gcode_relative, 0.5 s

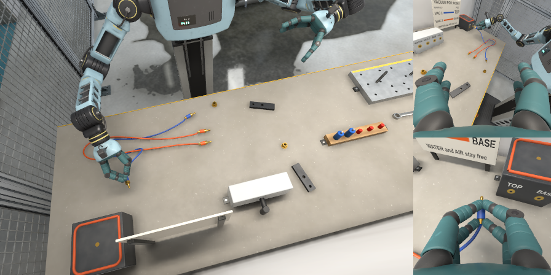R 603 -385 112, 72 21 -66, 29 -96 1, 0, tips 19 -4 130, 19 6 131, -19 7 130, -19 -12 130. L 338 302 284, 24 -91 -35, -87 -36 34, 112, tips 19 66 131, 19 -66 131, -19 -66 131, -19 66 131. Base. Camera 889 -138 828, -44 8 -89, 24 97 -3

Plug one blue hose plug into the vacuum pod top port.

T1 G91 G1 X28.2 Y-33.5 Z-30.2 A0.6 B-0.5 C-12.2 S0.4
